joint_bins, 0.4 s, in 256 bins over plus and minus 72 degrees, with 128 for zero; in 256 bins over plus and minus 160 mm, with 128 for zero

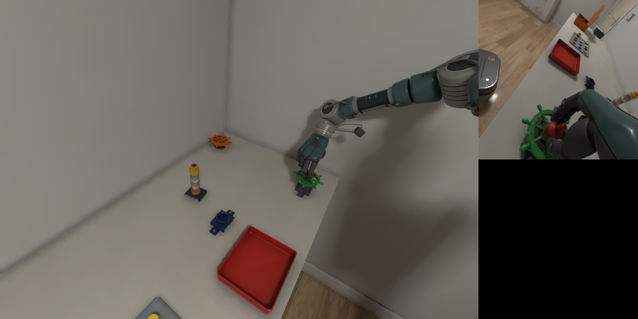R joints 55 105 -98 73 -25 65 63, 240 -593 82, 0 0 -100, 57 82 0, 23, tips 15 27 124, 24 65 126, 6 65 126, -10 40 65, -21 39 59. Torso joints 704. Base. Camera 490 15 567, 1 -80 -60, -100 -6 7

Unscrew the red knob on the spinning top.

127 109 145 110 87 174 78 17 128 131 127 128 125 127 127 125 127 128 128 126 129 128 126 128 128 128 128
